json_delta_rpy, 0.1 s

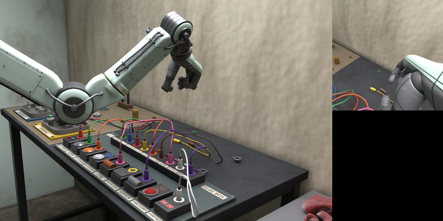R 592 -434 227, 11 35 -93, 94 -35 -2, 20, tips 22 29 129, 23 84 130, 8 52 89, -13 48 80. Base. Camera -471 -829 476, 89 36 -27, 38 -93 2

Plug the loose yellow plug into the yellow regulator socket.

{"arm": {"position": {"x": 16.1, "y": -0.3, "z": -18.4}, "grip": 0.18}}
